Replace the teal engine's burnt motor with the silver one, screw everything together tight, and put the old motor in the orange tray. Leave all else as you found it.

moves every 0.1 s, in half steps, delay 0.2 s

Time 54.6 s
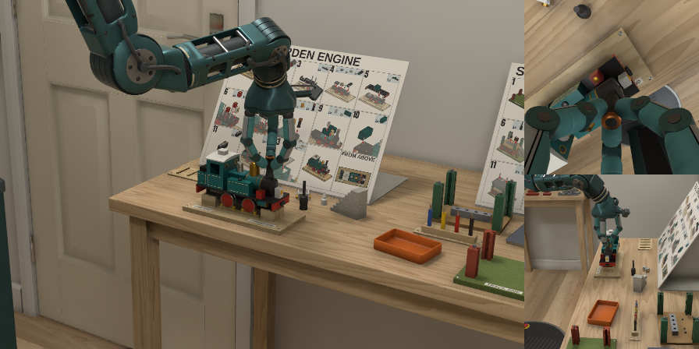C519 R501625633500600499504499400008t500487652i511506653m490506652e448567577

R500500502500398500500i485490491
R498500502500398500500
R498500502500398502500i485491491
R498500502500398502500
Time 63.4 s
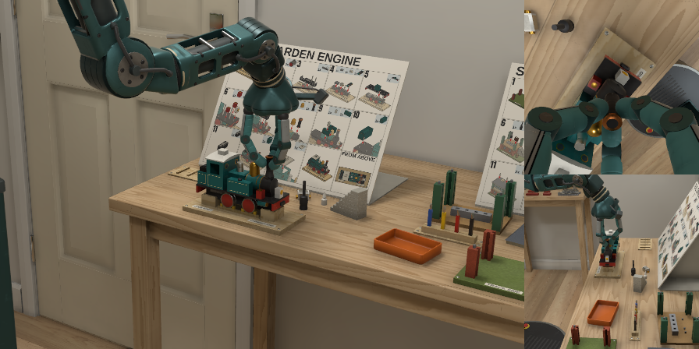C519 R501625633500600500469500405008t500488652i512507653m489506652e444568576

R500500500500398500500t500510495i487492492m512493493
R500500500500398502500t500511494i486491491m512493492
R500500500500398502500t500511495
R500500500500398502500
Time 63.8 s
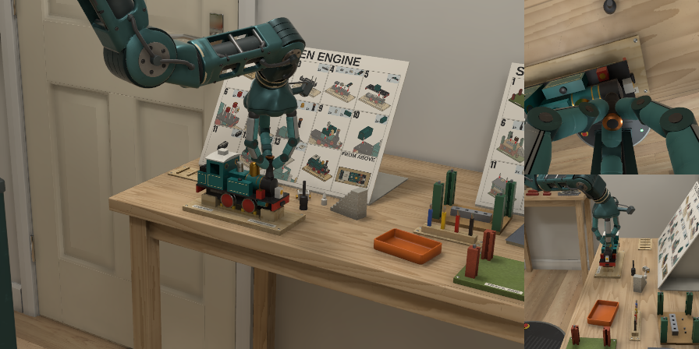C519 R501625633500600500539499408008t500488652i511507652m490506652e453564580

R500498502500398500500i486492492
R500498502500398500500
R500498500500398500500
R500498500500398502500
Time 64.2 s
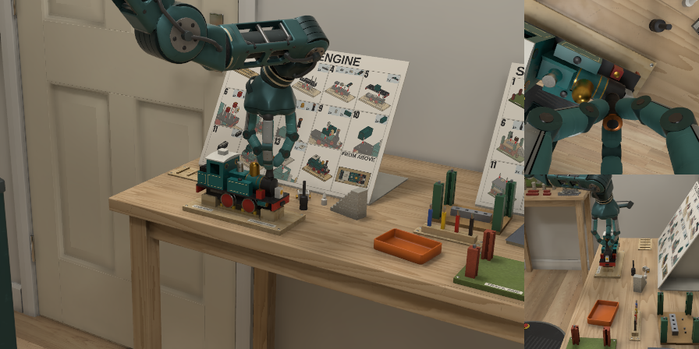C519 R501625633501600500590499457008t500488652i511507652m489506652e464555588

R500498502500398500500
R500498502500398500500
R500498502500398500500
R498498502498398500500
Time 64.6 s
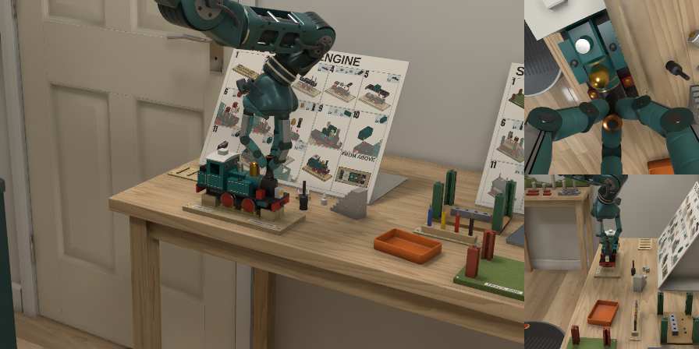C519 R501625633500600501596500527008t500488652i511507652m489506652e470544598

R498500502500398500500
R498500502500398498500
R500498502500398498500
R498500502500396498500
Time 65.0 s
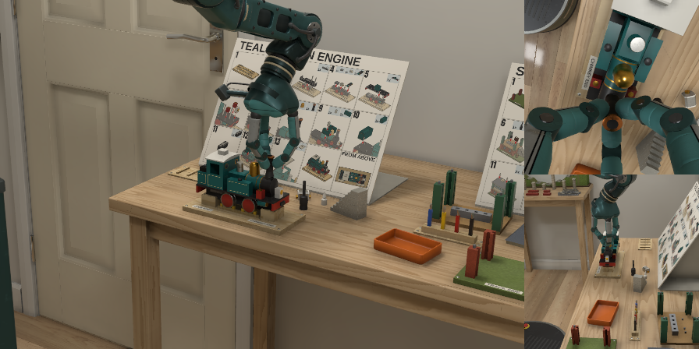C519 R501625633499600500554500584008t500488652i511506652m489506652e468541605

R500500502500396498500
R500500502500398498500
R500500502500398498500
R498500502502396498500
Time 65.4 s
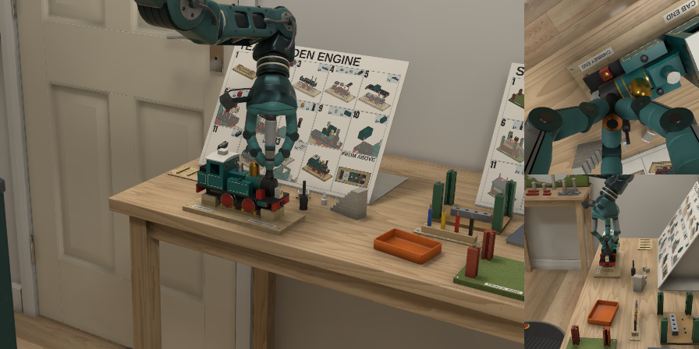C519 R501625633499600500485500599008t500488652i511506652m489506652e458551602

R498500502502396498500
R498500500502398498500
R500500502502398498500
R500500502502396498500
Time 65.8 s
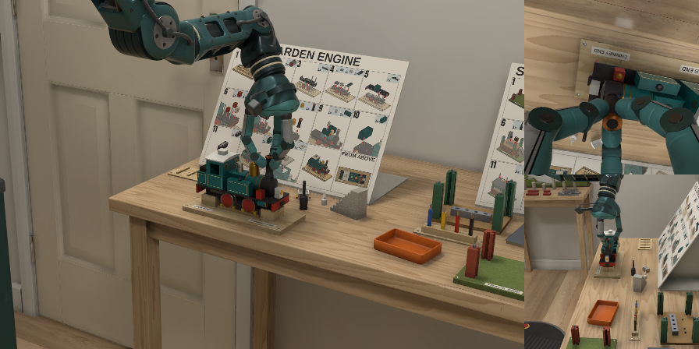C519 R501625633498600499424499565008t500488652i511506652m489506652e448561593

R500500502502396498500
R498500502504398499500
R500500500504398499500
R500500500504398499500
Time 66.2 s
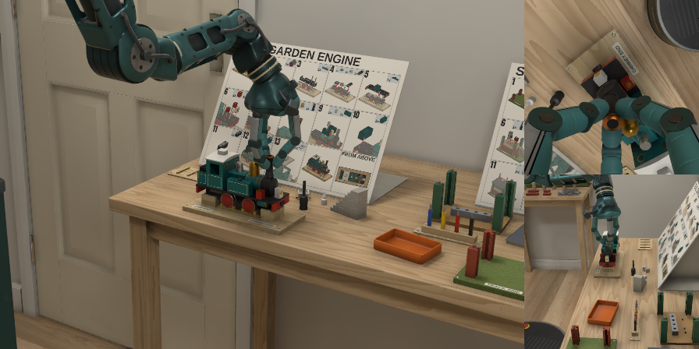C519 R501625633499600498400499498008t500488652i511506652m489506651e442567583

R500498502504418499500
R500498502504458499500
hold
Rt500507496i490494495m508495496
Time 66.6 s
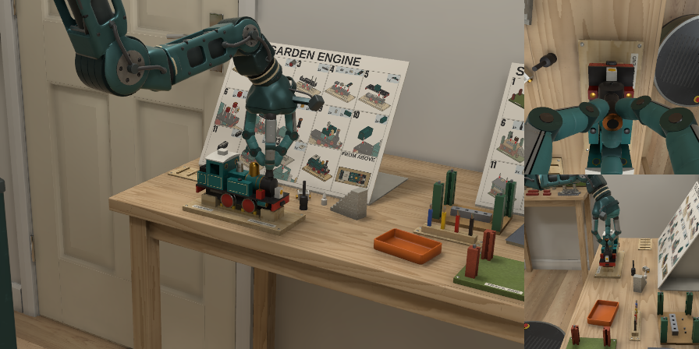C519 R501625633500600499416499446008t500488652i511506652m489506651e440569577

R500498500502500500500
hold
hold
Rt500504498i495497497m504497498
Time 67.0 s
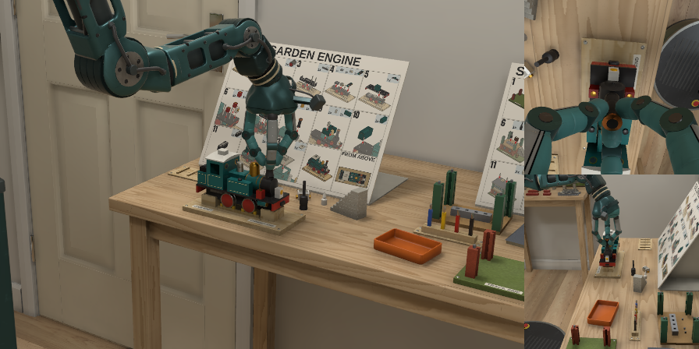C519 R501625633500600500416500446008t500488652i511507653m489506652e440569577

R500500500500504500500t500500501i499500500m501500500
R500500500500512500500t500499500i501500500m499500500
R500500500500524500500t500498500i501501500m499501500
R498500500500554500500t500498499i502501499m498501499
R498500500500584500500t500497499i503501499m497501499
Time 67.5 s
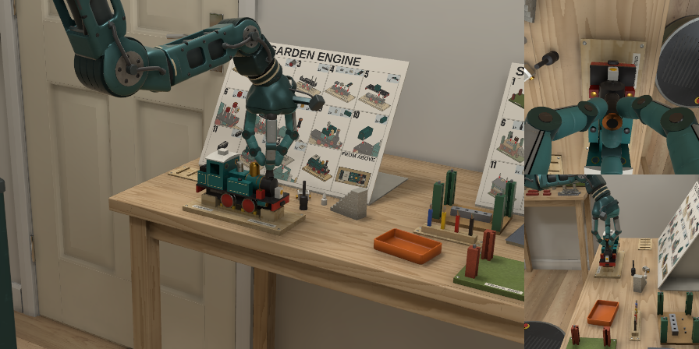C519 R501624633500600500412500453012t500486653i513507653m488507652e440569578

R500500500500600500500i502501500
R500500502498604500500m499501500
R500500502498602500500
R502500502498602500500m500500501
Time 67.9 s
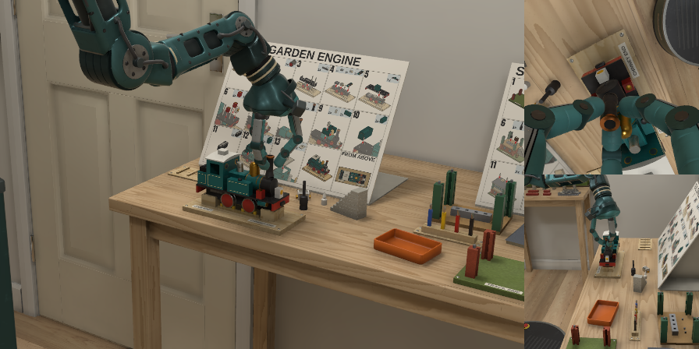C519 R501625633499600500401499516017t500483652i515509653m486508651e442566584

R502500500500602500500m499500501
R502498502500604500500
R500498500498604502500
R500498500498602502500
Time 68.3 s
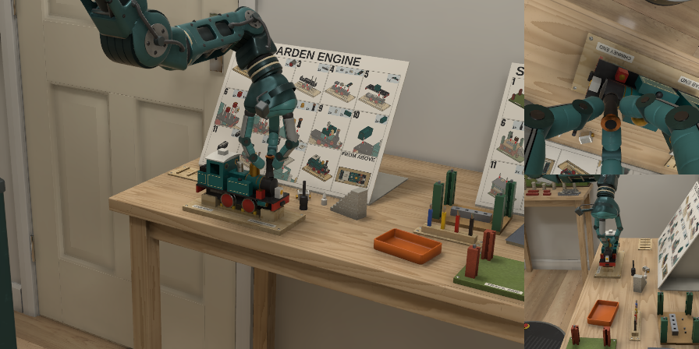C519 R501625633500600501437500578017t500483652i515509653m485509652e450559595

R500500500498602502500
R502500500500602500500
R502498500500602500500
R502498500500602500500
